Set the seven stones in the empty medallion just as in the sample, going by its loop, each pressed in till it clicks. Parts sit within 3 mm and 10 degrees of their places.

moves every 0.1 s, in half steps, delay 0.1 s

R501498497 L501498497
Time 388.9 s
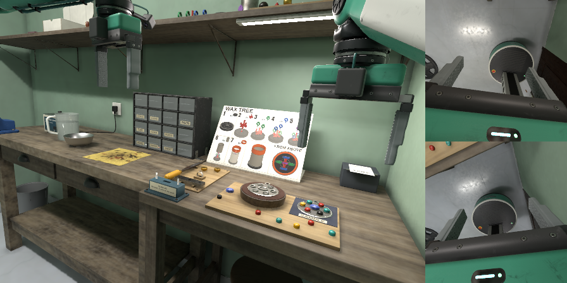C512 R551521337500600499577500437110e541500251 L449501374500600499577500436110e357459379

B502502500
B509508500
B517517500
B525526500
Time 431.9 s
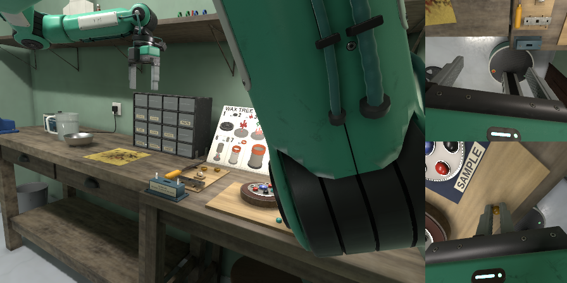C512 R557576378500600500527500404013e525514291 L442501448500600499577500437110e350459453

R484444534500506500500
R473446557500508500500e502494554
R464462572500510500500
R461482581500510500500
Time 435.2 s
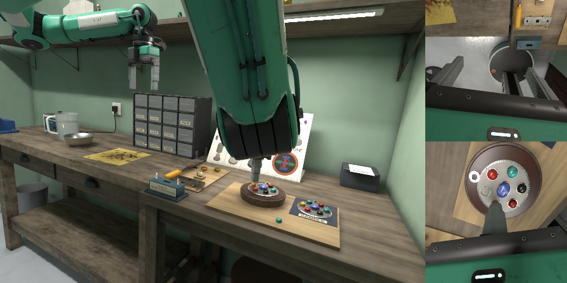C512 R537565420500600500510500401000e515508329 L442501448500600499577500437110e350459453

R499516498
R499524498
R501528497
R501530497
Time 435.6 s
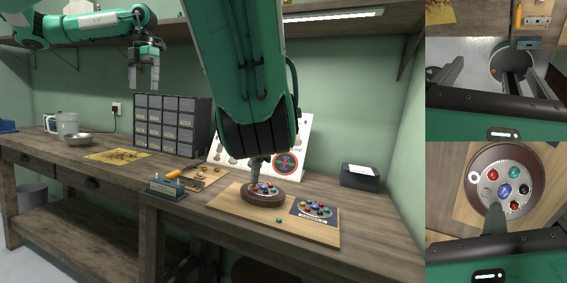C512 R537568420500600500510500401000e514508330 L442501448500600499577500437110e350459453

hold
hold
R501506494e507502496
R502484492500500500525e511502488
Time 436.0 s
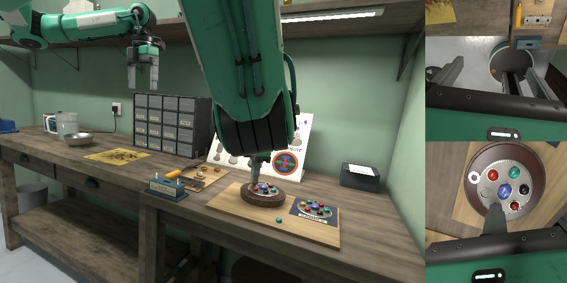C512 R537568420500600500510500401000e515508330 L441501448500600499577500437110e350459453

R509476467500498500500
R514478438501492502500
R518490416501482502500
R523494408500474500500
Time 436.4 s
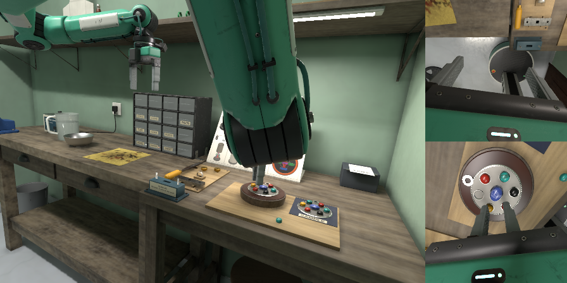C512 R540565412500600500515500401025e519511319 L442501448500600499577500437110e350459453

R526498409500472500500
R525504411500470500500
R525514414500470500500
R522524418500472500500
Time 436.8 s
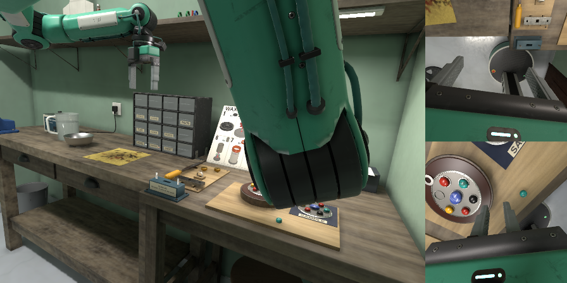C512 R545565393500600500536500407025e524514300 L442501448500600499577500437110e350459453

R514534442500476500500
R508538468500480500500
R502526489
hold
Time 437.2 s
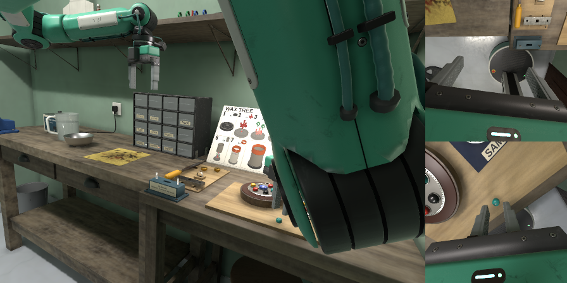C512 R548572382500600501551501414025e526514292 L442501448500600499577500437110e350459453

hold
hold
hold
hold
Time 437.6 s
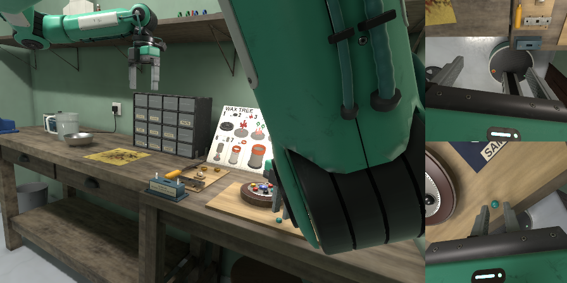C512 R548573383500600500551500414025e526514292 L442501448500600499577500437110e350459453

R500510500
R499520503
R499522503
R500518500
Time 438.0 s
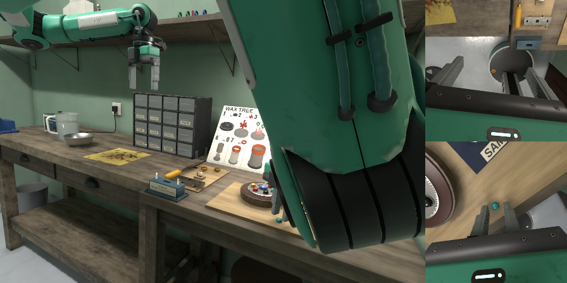C512 R548576383500600500551500414025e525514293 L442501448500600499577500437110e350459453

hold
hold
R501500497500500500475
R501500497
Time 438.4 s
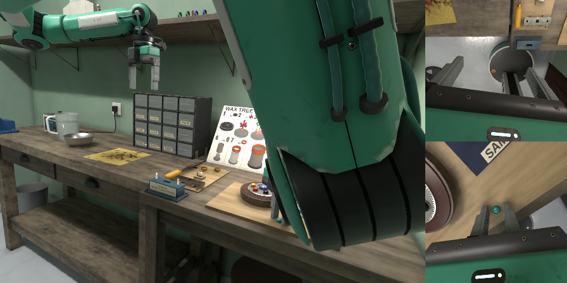C512 R548577383500600500551500414023e525514293 L442501448500600499577500437110e350459453

hold
hold
hold
hold
R499474503500496500500
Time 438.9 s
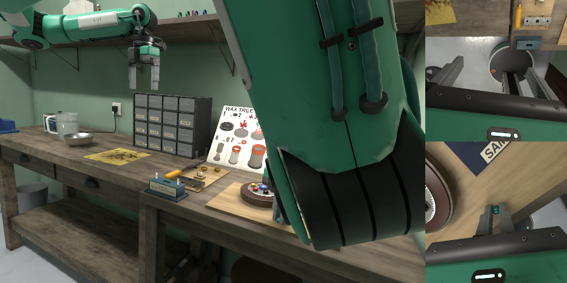C512 R548578383500600500551500414013e525514293 L442501448500600499577500437110e350459453

R499448513500492500500
R496440541500486500500
R492446570500480500500
R490466593500478500500
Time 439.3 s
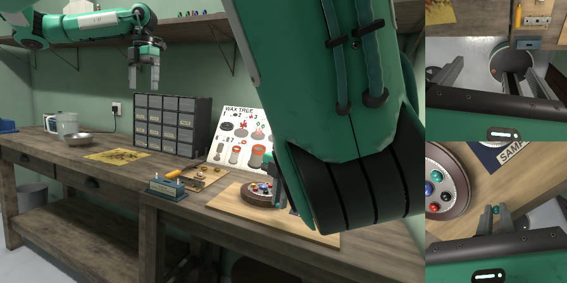C512 R547566392500600500559500420013e528512301 L442501448500600499577500437110e350459453

R488488604500476500500
R488496609500476500500
R490496605502476499500
R492496585502480499500
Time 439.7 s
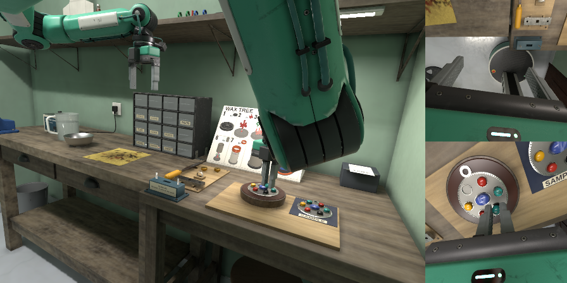C512 R545565416499600499573500431013e527505324 L442501448500600499577500437110e350459453

R493496562502486499500
R497496531502492499500
hold
R499500496
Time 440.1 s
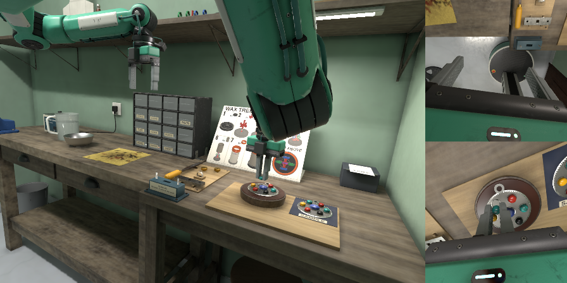C512 R544565425500600500578500437013e526501333 L442501448500600499577500437110e350459453

hold
hold
R499508498
R499520498
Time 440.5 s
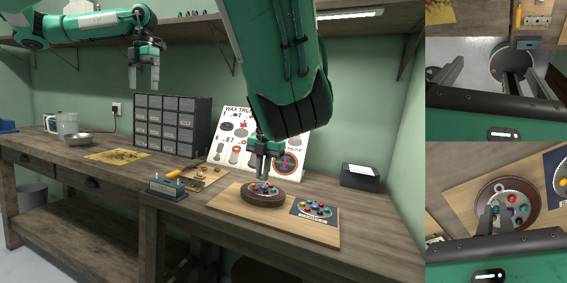C512 R544566424500600500577500437013e525501333 L442501448500600499577500437110e350459453

R501522497
R502516496
R501508497
hold
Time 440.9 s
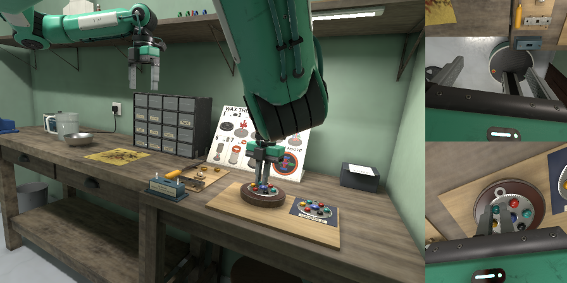C512 R544570425500600500578500437013e524501334 L442501448500600499577500437110e350459453

hold
hold
R501500497500500500510
R501500497500500500507
hold
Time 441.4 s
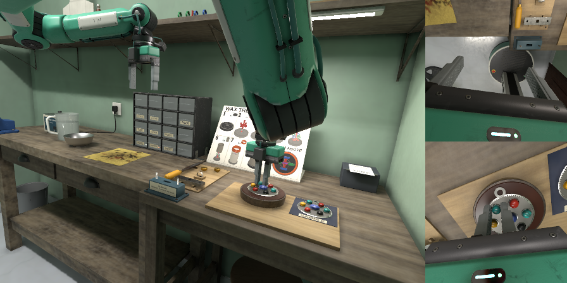C512 R544570425500600500578500437021e524501334 L442501448500600499577500437110e350459453

hold
R499488496
R499472496
R501468497500500500480
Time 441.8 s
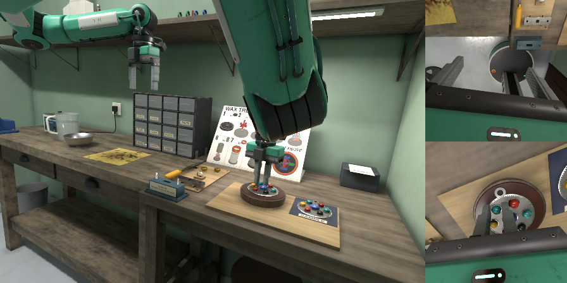C512 R544568425500600500578500437020e525501334 L442501448500600499577500437110e350459453

hold
hold
R499498498
R499504498
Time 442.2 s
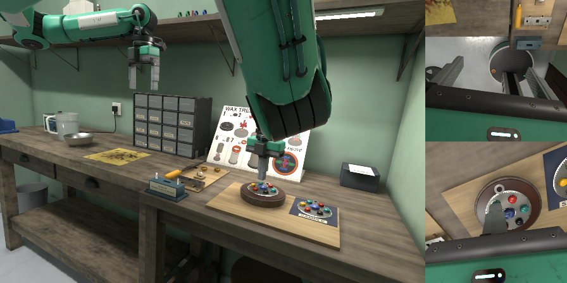C512 R544565425500600500578500437000e525501334 L442501448500600499577500437110e350459453

R501516497
R501524497
R501528497
R501530497
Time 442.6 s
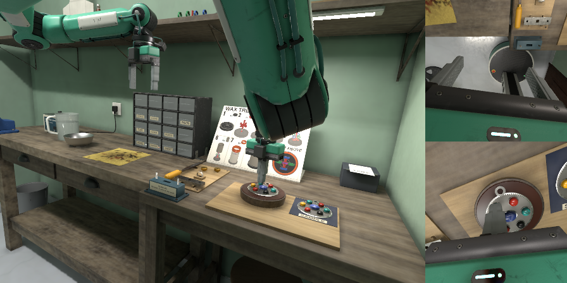C512 R544568425500600500578500437000e525500335 L442501448500600499577500437110e350459453

hold
hold
R499530496
hold
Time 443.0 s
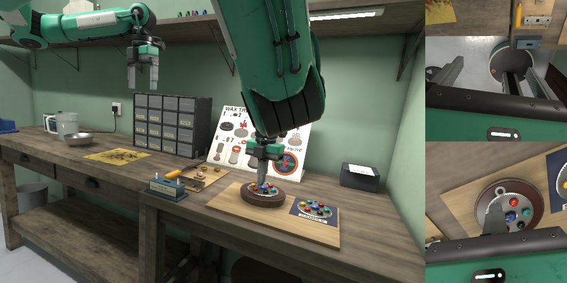C512 R544568425500600500578500437000e524500335 L441501448500600499577500437110e350459453

R499516496e505500497
R499488496
R497452488501500502540
R493414476501500502540
